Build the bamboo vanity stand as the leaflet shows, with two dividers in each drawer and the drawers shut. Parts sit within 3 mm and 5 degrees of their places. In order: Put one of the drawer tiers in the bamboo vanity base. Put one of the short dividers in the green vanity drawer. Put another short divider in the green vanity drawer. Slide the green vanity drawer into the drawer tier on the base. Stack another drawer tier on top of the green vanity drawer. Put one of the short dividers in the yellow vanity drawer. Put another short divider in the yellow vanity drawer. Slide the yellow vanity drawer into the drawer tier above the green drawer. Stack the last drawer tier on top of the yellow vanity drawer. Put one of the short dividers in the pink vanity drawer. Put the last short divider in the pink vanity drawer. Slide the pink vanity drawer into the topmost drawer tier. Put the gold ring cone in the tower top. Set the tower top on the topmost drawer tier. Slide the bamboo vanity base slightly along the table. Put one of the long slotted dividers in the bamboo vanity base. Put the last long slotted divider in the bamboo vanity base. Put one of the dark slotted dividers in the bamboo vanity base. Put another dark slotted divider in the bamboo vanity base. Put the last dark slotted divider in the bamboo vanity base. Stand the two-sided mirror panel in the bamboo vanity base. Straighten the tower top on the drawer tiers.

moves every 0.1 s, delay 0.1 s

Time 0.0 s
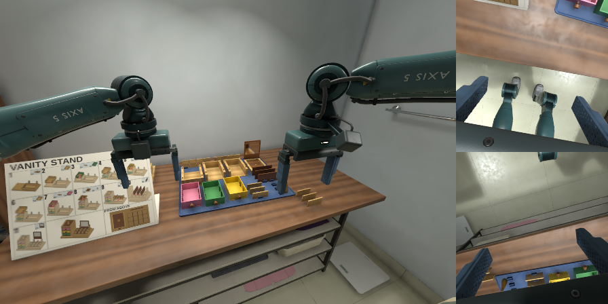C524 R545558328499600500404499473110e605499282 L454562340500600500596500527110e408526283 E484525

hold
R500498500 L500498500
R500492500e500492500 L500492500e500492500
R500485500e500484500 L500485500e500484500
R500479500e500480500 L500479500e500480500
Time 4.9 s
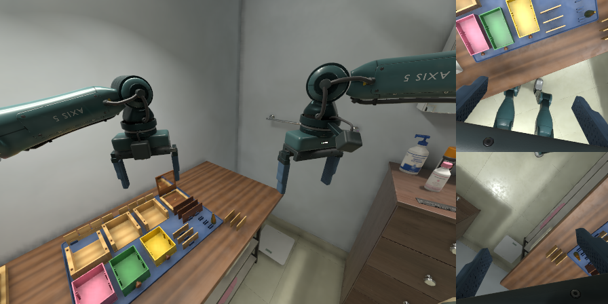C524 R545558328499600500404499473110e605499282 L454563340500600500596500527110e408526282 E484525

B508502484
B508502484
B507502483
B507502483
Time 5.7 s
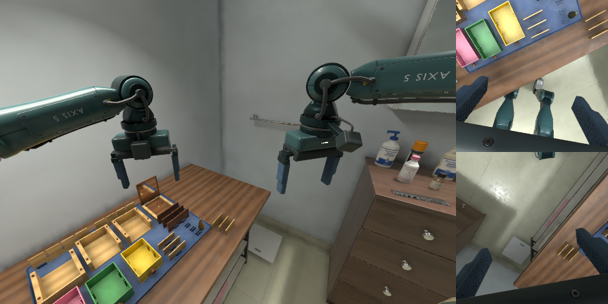C524 R545558328499600500404499473110e605499282 L454563340500600500596500527110e408526282 E484525

B508502483
B507502484
B507502485
B507502485
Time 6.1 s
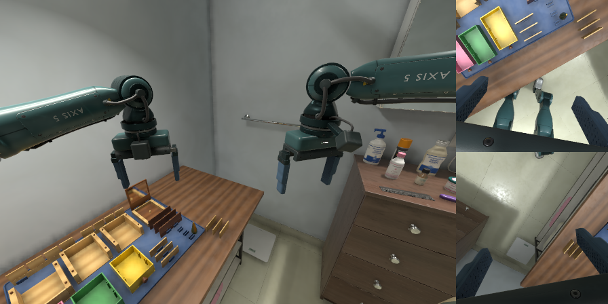C524 R545558328499600500404499473110e605499282 L454563340500600500596500527110e408526283 E484525

B506502486
B505502487
B505502488
B505502490
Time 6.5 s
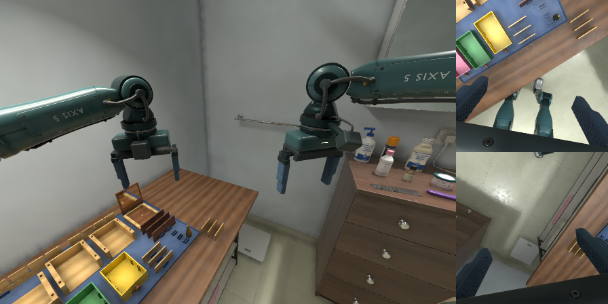C524 R545558328499600500404499473110e605499283 L454562340500600500596500527110e408526283 E484525

B505501491
B504501492
B503501493
B502501495
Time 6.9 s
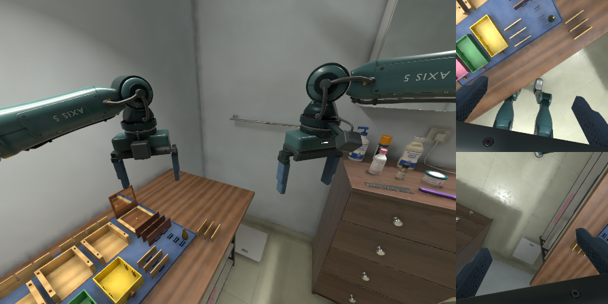C524 R545558328499600500404499473110e605499282 L454563340500600500596500527110e408526282 E484525

B502500496
hold
hold
hold
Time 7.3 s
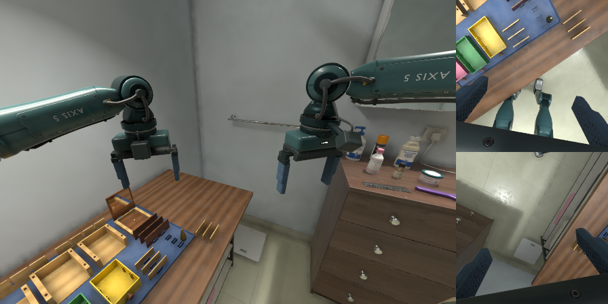C524 R545558328499600500404499473110e605499282 L454563340500600500596500527110e408526282 E484525

hold
hold
hold
hold
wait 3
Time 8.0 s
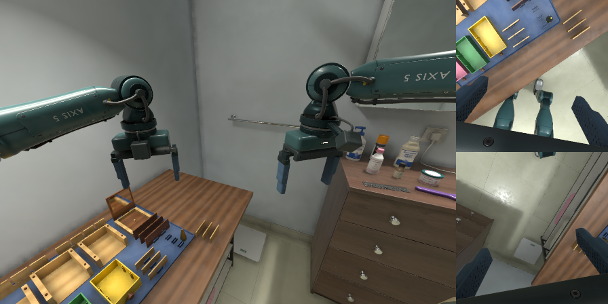C524 R545558328499600500404499473110e605499282 L454562340500600500596500527110e408526283 E484525

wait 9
E508504
E528514
E557529
E589545
E617559
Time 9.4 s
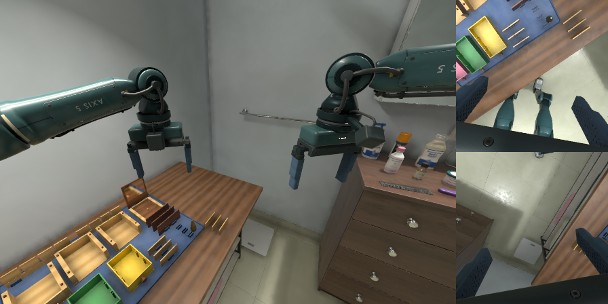C528 R560556321499600500401499488110e612497267 L471561346500600500599500512110e417524296 E493529

E638570
E651576
E655578
E649575
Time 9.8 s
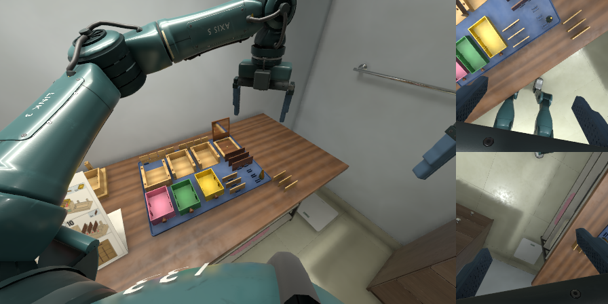C546 R602550274499600500411499546110e614491200 L543554345500600500589500454110e470518334 E527546

E633567
E608555
E578540
hold
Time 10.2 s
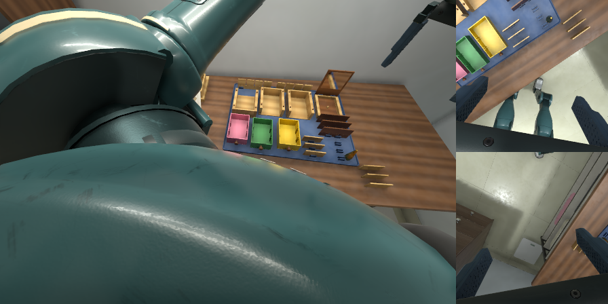C562 R609545217500600501449499586110e580486148 L597549308500600500550500414110e530513338 E560563

hold
hold
hold
hold
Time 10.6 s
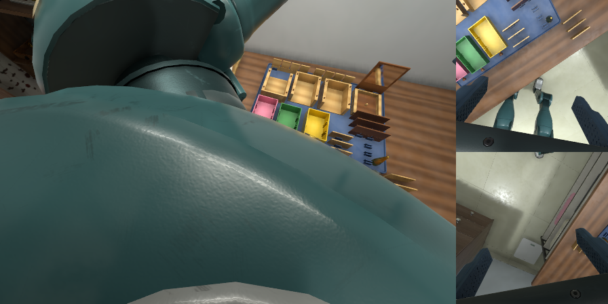C566 R607544206500600501459499591110e571485141 L605549299500600500541500409110e541512336 E566566

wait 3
R500500500500501500500
R500500500500502500500
R500500500500504500500
R500500500500507500500
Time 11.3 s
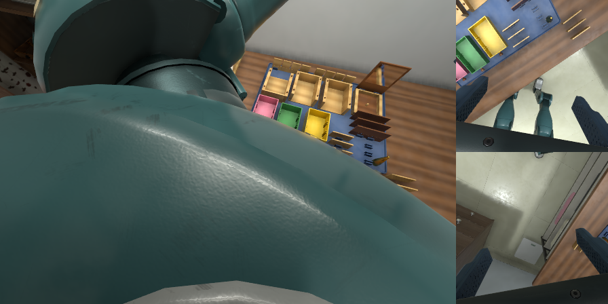C566 R607544206500600501461499592110e570485141 L605549299500600500541500409110e541512336 E566566

R500500500500510500500e501501500
R500500500500512500500
R500500500500514500500e501501500
R500500500500516500500
